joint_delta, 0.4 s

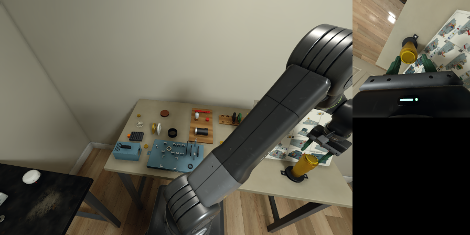R joints 51 46 73 -1 61 -2, 364 -484 179, -1 -1 -100, 75 66 -1, 57. Torso joints 526. Base. Camera -89 10 751, 70 12 -70, 17 -99 0

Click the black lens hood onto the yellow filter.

R423440610500452550515 B500500500
